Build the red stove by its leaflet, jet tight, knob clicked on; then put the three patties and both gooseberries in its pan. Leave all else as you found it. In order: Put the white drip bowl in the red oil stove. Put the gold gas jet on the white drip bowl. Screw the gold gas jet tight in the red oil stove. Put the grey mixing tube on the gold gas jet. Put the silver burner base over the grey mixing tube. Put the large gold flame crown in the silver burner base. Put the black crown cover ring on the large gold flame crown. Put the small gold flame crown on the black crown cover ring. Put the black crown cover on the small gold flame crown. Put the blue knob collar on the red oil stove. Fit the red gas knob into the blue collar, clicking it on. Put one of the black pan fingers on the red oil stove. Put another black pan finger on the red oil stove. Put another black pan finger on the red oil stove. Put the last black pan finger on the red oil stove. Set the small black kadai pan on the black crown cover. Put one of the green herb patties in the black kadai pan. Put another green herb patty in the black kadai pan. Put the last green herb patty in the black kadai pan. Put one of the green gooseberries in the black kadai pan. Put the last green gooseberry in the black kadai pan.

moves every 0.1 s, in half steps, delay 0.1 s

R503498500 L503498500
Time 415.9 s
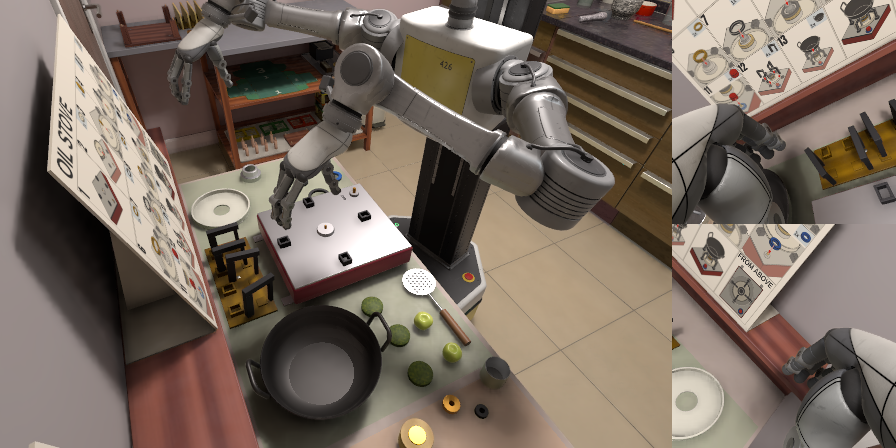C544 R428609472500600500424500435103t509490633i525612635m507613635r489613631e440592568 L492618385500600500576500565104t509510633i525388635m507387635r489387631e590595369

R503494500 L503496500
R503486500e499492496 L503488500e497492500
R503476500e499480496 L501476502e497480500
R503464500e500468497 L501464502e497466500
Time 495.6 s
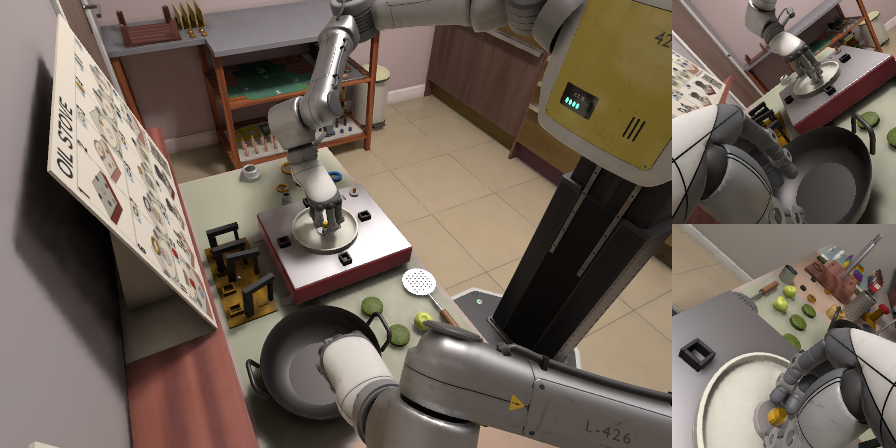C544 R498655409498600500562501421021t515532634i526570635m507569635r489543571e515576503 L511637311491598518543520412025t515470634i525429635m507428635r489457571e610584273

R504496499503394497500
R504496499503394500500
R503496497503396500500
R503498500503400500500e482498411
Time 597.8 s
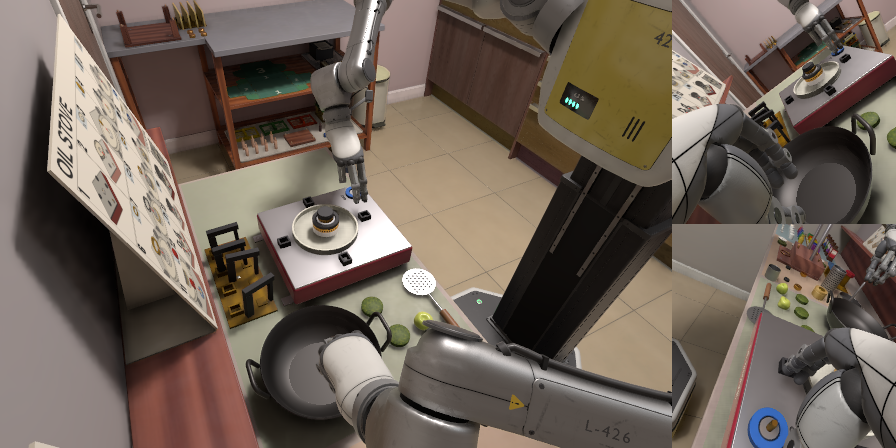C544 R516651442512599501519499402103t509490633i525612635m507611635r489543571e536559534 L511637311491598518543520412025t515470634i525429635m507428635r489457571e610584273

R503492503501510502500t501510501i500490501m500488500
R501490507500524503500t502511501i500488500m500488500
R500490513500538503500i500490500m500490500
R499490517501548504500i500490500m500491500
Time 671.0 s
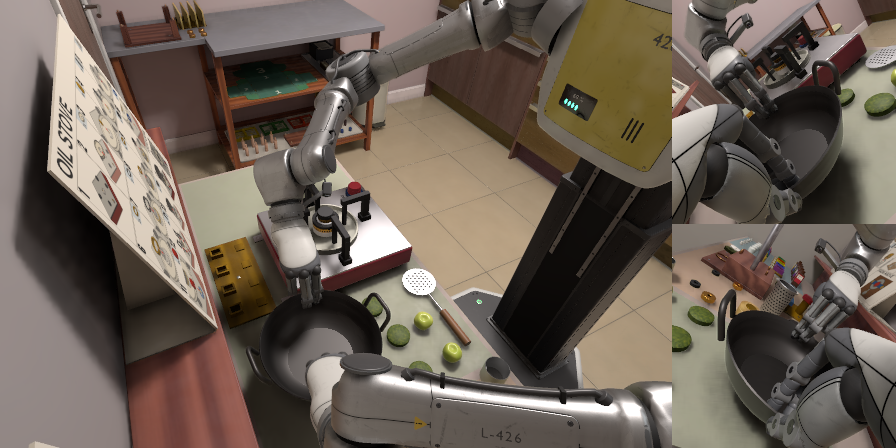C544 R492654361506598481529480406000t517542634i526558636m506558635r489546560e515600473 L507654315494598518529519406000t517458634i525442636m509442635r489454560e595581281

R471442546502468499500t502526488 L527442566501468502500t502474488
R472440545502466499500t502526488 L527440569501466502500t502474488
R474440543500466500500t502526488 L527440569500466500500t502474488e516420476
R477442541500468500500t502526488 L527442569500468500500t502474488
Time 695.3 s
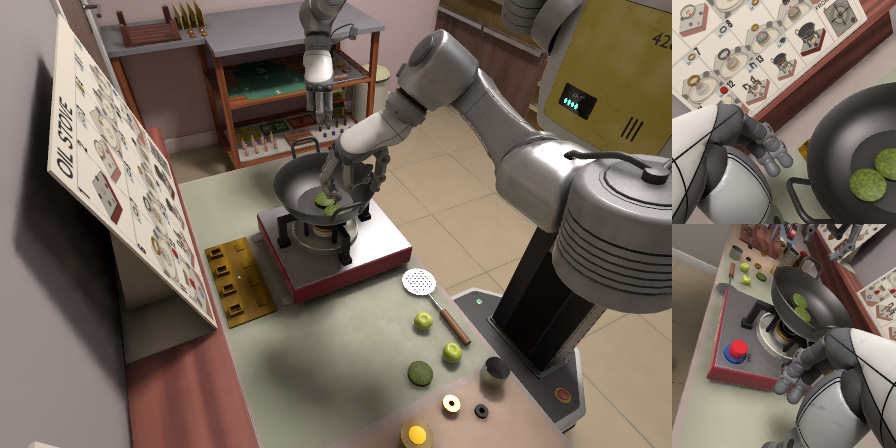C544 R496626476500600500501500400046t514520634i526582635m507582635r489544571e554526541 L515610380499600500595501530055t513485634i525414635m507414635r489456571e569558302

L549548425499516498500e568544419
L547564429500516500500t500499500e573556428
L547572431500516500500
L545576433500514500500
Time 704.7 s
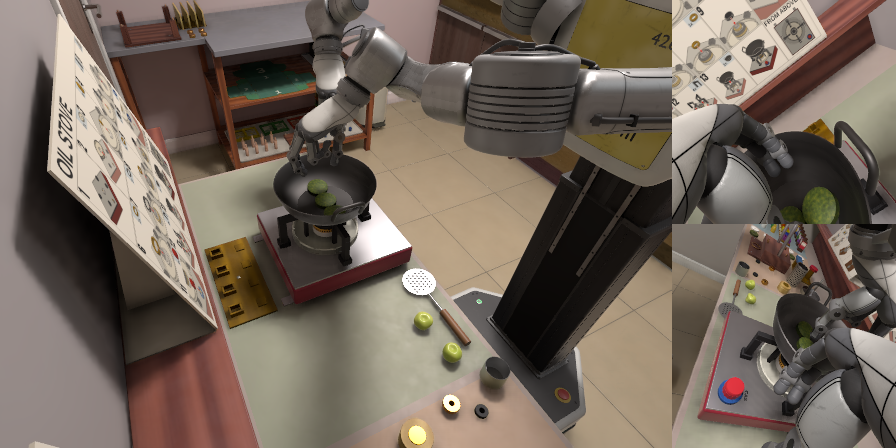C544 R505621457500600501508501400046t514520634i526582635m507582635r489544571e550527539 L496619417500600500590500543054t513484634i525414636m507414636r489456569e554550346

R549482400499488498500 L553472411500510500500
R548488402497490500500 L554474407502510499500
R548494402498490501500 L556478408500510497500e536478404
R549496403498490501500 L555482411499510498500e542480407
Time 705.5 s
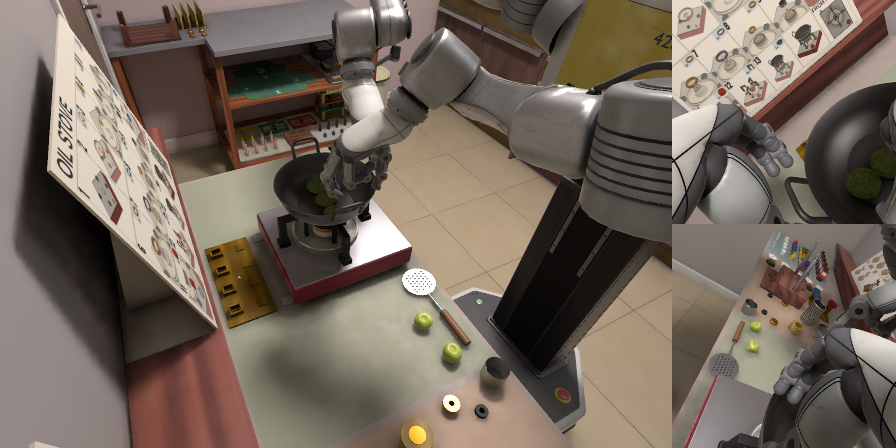C544 R522617419500600501522501402046t514520634i526582635m507582635r489544571e528536524 L514609384499600500595501532054t513484634i525414636m507414636r489456571e566541309

R514500480e490596503 L514500480
R512498480e492590499 L516500479
R512498477498498501500 L515500477500502500500
R515498474e489562483 L515500477
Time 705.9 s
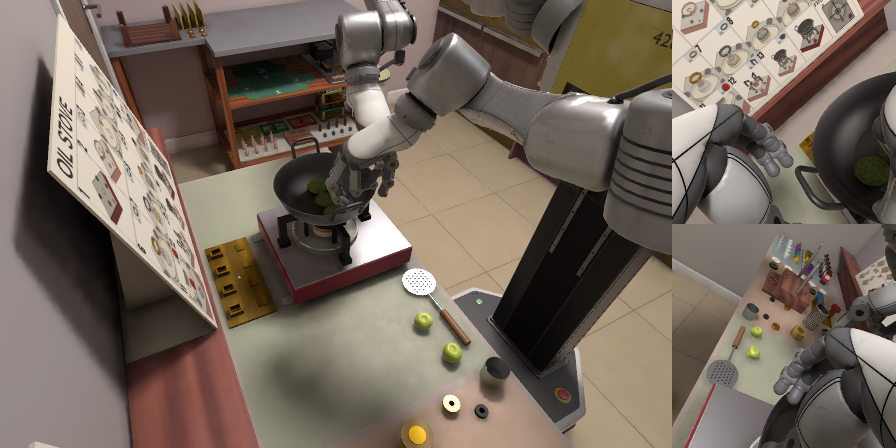C544 R524618415500600501524501403046t514520634i526582635m507582635r489544571e526551524 L516610380499600500595501530054t513484634i525414636m507414636r489456571e569541304

R518500466500496500500e483572477 L521504469500504500500
R529506441500494500500e466580445 L536512446500506500500
R539512419500490500500e454578418 L548522420500508500500
R543528411500490500500 L554526407502510499500
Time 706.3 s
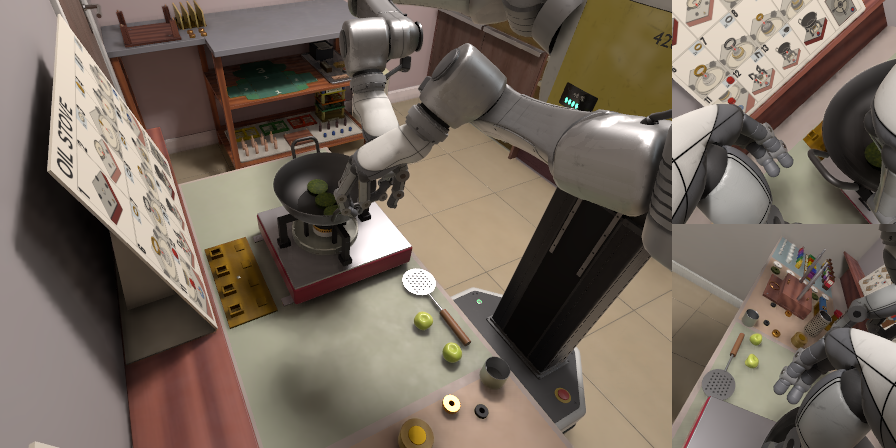C544 R527618407500600500527500404046t514520634i526582635m507582635r489544571e522565517 L520611373499600500596501527054t513484634i525414636m507414636r489456571e574542297

R541546415500492500500 L557528407502510499500
R539562425498492501500 L555526411500510500500e590512424
R537570429498492501500 L555528414499510498500e595508430
R537574429498492501500 L554526415499510498500e602510435
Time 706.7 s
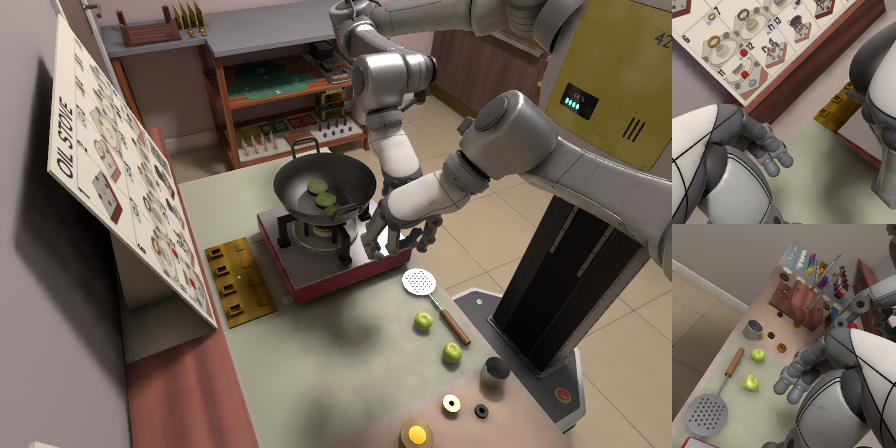C544 R535627389501600501533500406046t514520634i526582635m507582635r489544571e515582499 L531617353499600500598501520054t513484634i525414636m507414636r489456571e591545279

R537574426498492501500 L552526416500510500500e602500444
R537574426498492501500 L552526413500510500500e605490453
R537574429498492501500 L549526422500508500500e597494462
R535572431498492501500 L537518442500506500500
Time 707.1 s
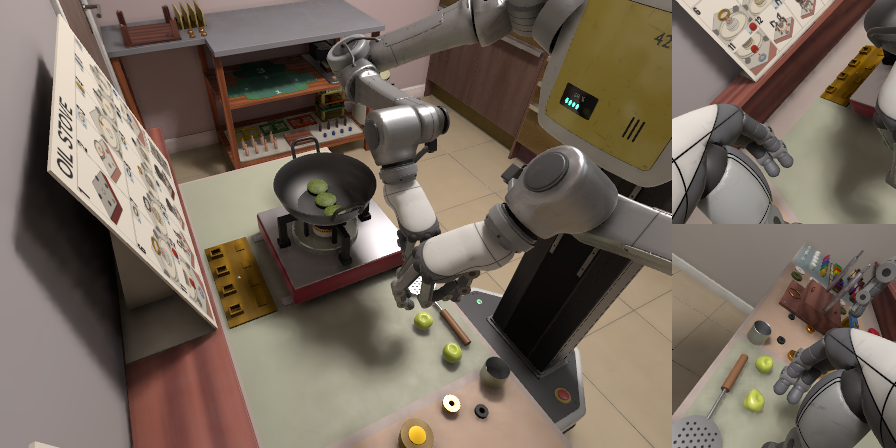C544 R542643373501600501539500408046t514520634i526582635m507582635r489544571e515598481 L542623335499600500599501512054t513484634i525414636m507414636r489456571e613545266

R531564437498492501500 L523510465
R522548455498494501500 L510504487
R512530474 L502500499
R505514490
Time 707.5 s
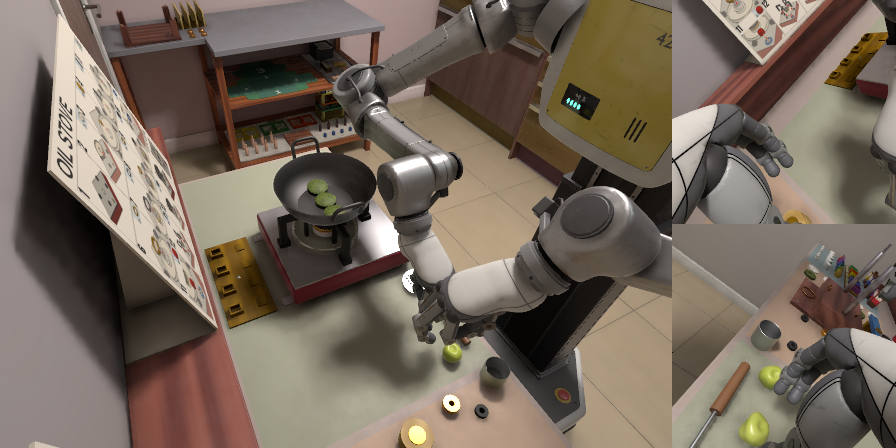C544 R549657359500600501544501410046t514520634i526582635m507582635r489544571e518608467 L547626326499600500600501509054t513484634i525414636m507414636r489456571e625545262

hold
R501498504
hold
hold
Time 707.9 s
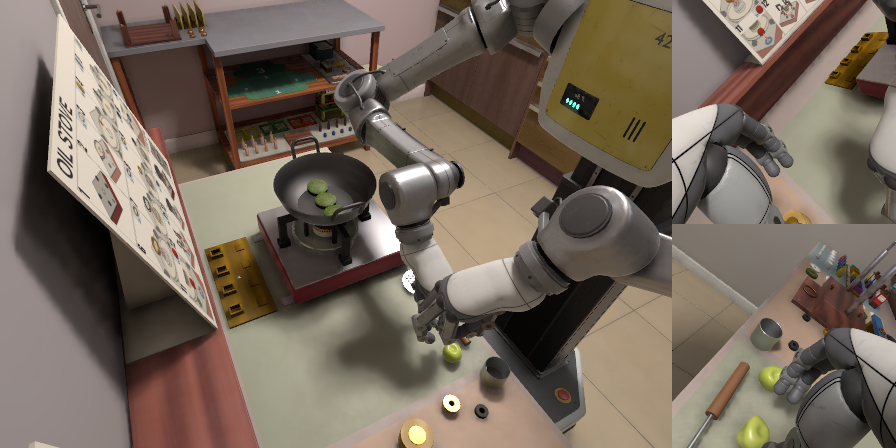C544 R549659358500600501544500410046t514520634i526582635m507582635r489544571e519609465 L547626326499600500600501510054t513484634i525414636m507414636r489456571e625545262

hold
R501500504 L501500504
R500500506
L501498504
hold
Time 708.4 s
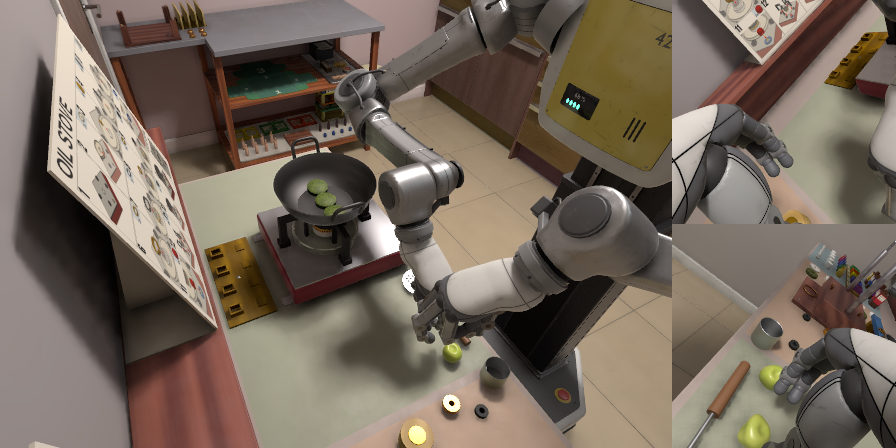C544 R549659358500600500544500410046t514520634i526582635m507582635r489544571e519609466 L547626326499600500600500510054t513484634i525414636m507414636r489456571e624545262

hold
R503518503
R503538503
R503550503500498500500
R500550503
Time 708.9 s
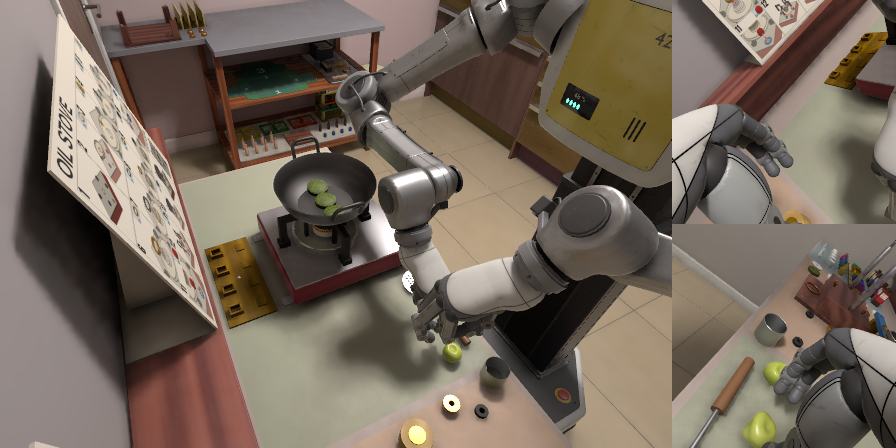C544 R549663359500600501544500410046t514520634i526582635m507582635r489544571e521611466 L547626326499600500600500510054t513484634i525414636m507414636r489456571e624545262

R501538502
R501522502
R501508502
hold
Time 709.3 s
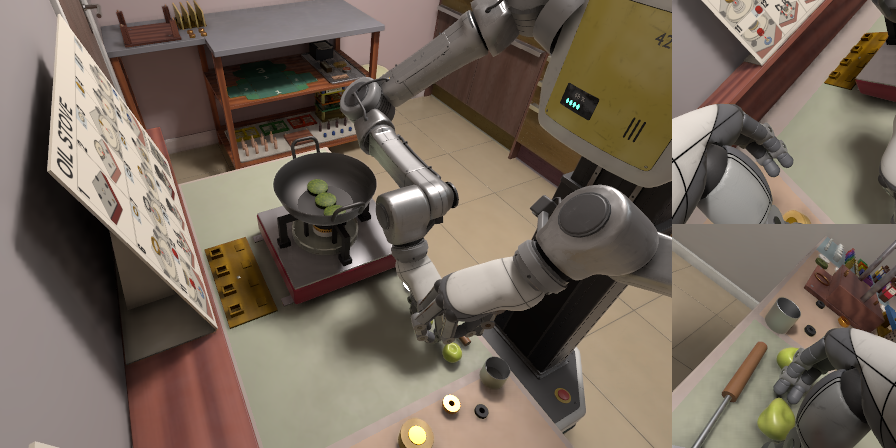C544 R549671359500600501545501411046t514520634i526582635m507582635r489544571e523614466 L547626326499600500600500510054t513484634i525414636m507414636r489456571e624545262

hold
R500498503t500502500i500499500m500498500
Rt501505500i500495500m500495500
Rm500495500
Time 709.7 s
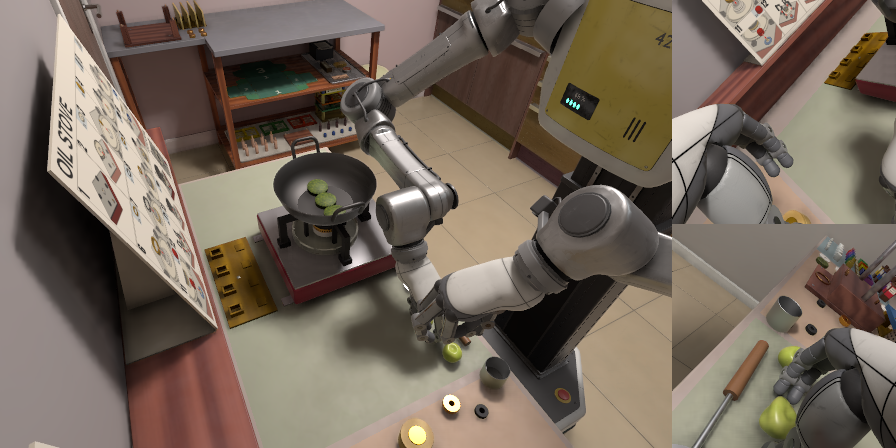C544 R549672359500600501545500411044t514521634i526581635m507581635r489544571e523614466 L547626326499600500600500510054t513484634i525414636m507414636r489456571e624545262

Rt501504500i500495500m500495500
Rt501504500i500495500m500495500
Ri500495500m500495500
Rt501503500i500495500m500495500
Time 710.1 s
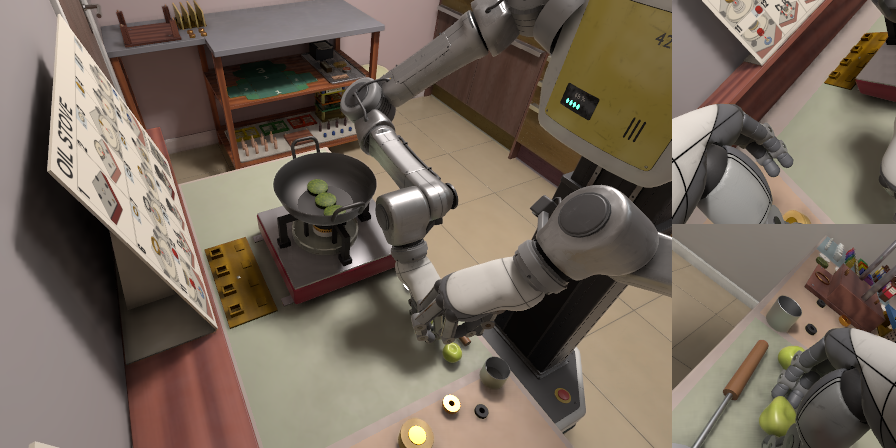C544 R549672359500600501545500411032t515526634i526574635m507574636r489544571e523614466 L547626326499600500600500510054t513484634i525414636m507414636r489456571e624545262

Rt500499500i500495500m500499500
Ri500495500
Ri500495500
Rt500503500i500499500m500498500
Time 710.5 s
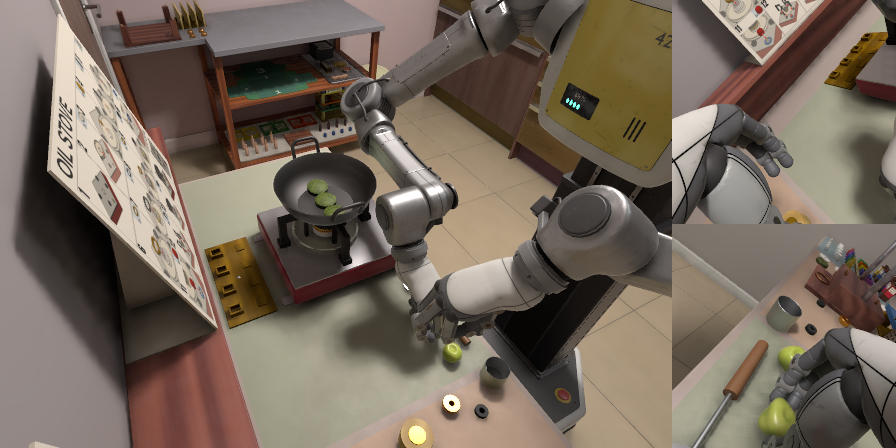C544 R549671359500600501545500411030t514525634i526569636m507573636r489544571e523614466 L547626326499600500600500510054t513484634i525414636m507414636r489456571e624545262

Rt501507499m500497499r500500498
Rt501507499r500500497
Ri499497499m500496499r500500497
Rr500500497
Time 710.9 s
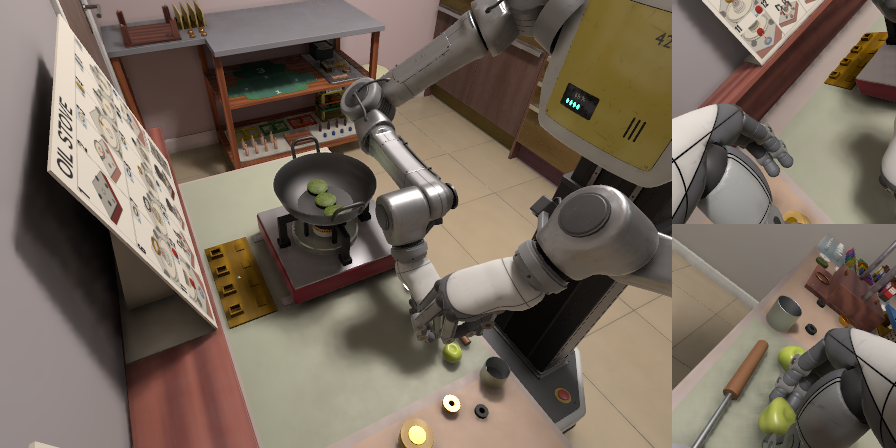C544 R549672359500600501545500411028t515526634i526569636m507572636r489544569e523614466 L547626326499600500600500510054t513484634i525414636m507414636r489456571e624545262

Rt500505499r500501497
Rt500505499m500497499
R501496502
R501488502
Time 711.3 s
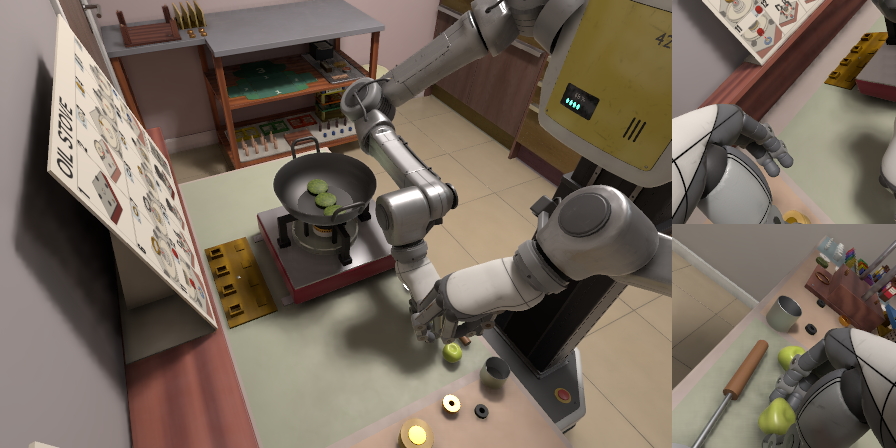C544 R549672359500600501545500411027t515526634i525569635m507571636r489545566e523614466 L547626326499600500600500510054t513484634i525414636m507414636r489456571e624545262

R500474503
R497448505
R489422509
R477408519
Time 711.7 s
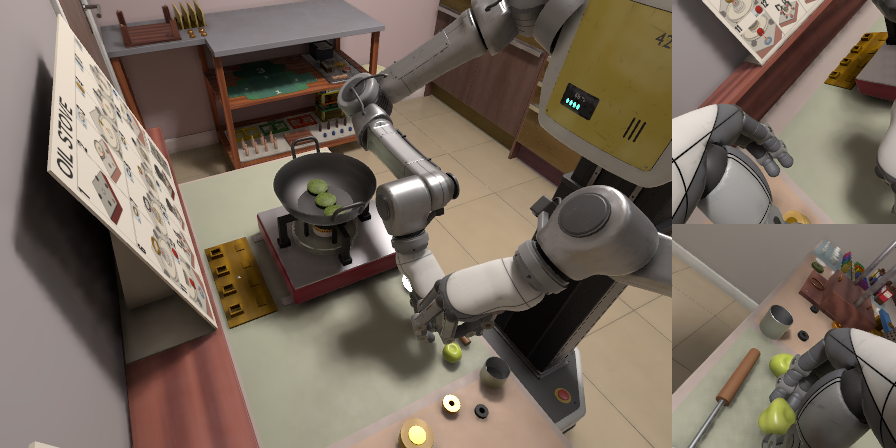C544 R548664359500600500545500411027t515526634i525569635m507571636r489545566e521612467 L547626326499600500600500510054t513484634i525414636m507414636r489456571e624545262

R465404527
R461406531
R459406532
R456404535
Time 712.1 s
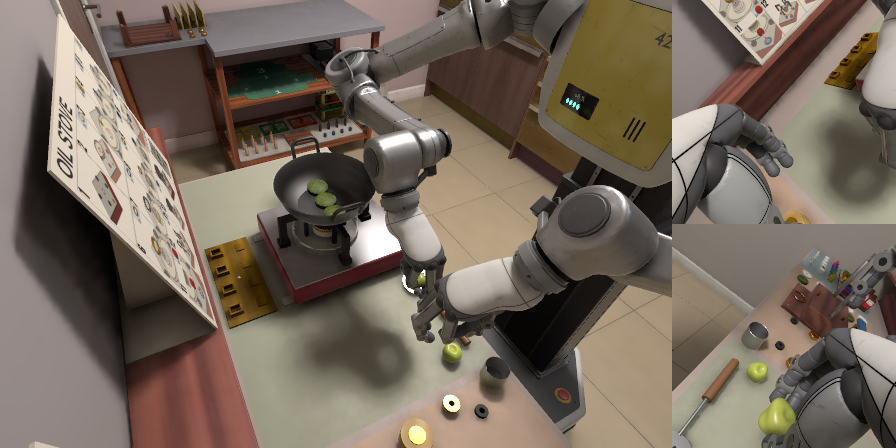C544 R541644365500600500545500410027t515526634i525569635m507571636r489545566e514599471 L547626326500600500600500510054t513484634i525414636m507414636r489456571e624545262

R456400535
R458402533
R456404532
R455412533
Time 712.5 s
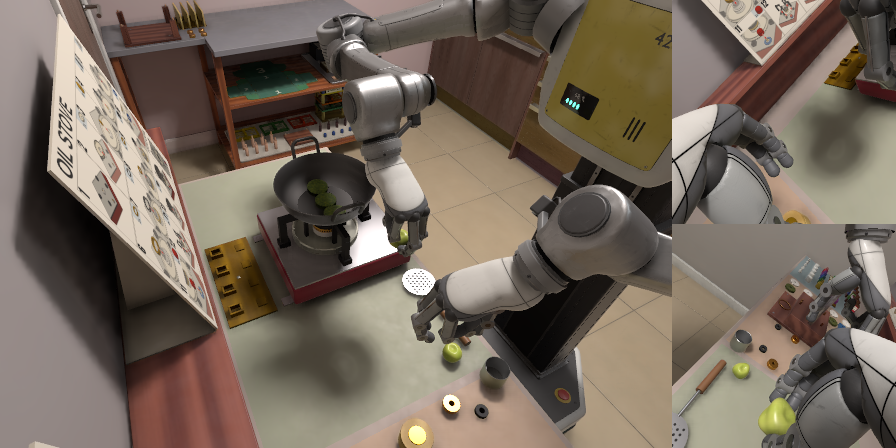C544 R532624372500600500545500411027t515526634i525569635m507571636r489545566e508583479 L547626326500600500600500510054t513484634i525414636m507414636r489456571e624545262

R450420537
R438442547
R426464555
R420484560
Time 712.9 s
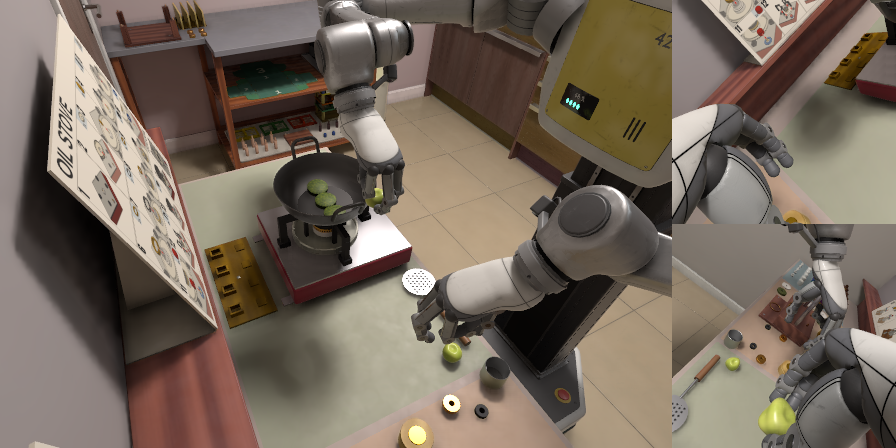C544 R520609380500600500545500411027t515526634i525569635m507571636r489545566e507570487 L547626326499600500600500510054t513484634i525414636m507414636r489456571e624545262

R420500560
R421514559500500500500
R421524559
R421534559t500505499
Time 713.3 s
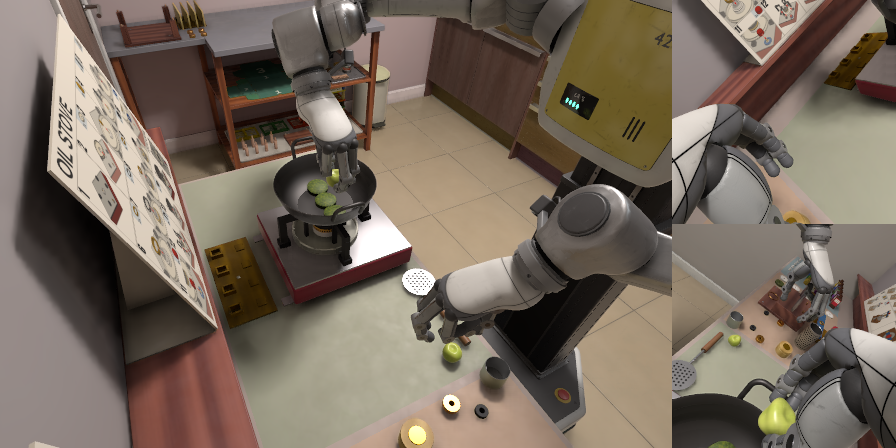C544 R503610393500600500545499411027t515526634i525568635m507571636r489545566e510566498 L547626326499600500600500510054t513484634i525414636m507414636r489456571e624545262

R428540554t500505499
R450550537t500505499
R476560521t499505499
R494564508t499505499
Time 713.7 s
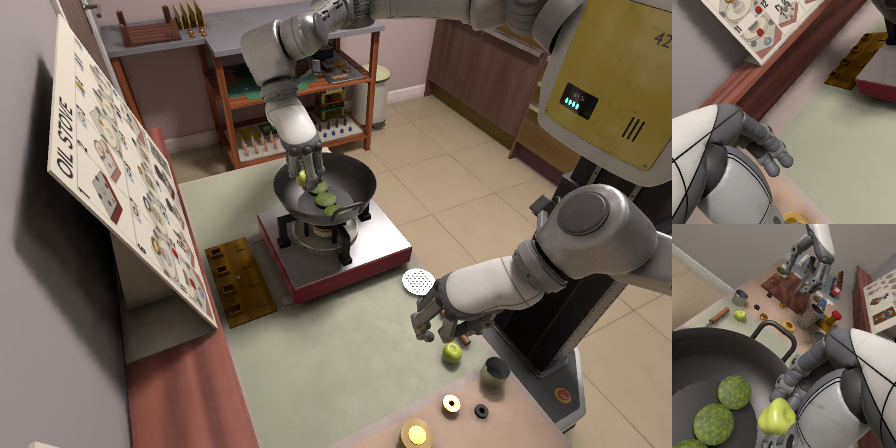C544 R489622403501600500545499411027t515526634i525568635m507571636r489545566e513571503 L547626327500600500600500510054t513484634i525414636m507414636r489456571e624545262

R500562503t499505499
R503550500t499505499
R503536500t499505499e500514494
R503522500t499505499
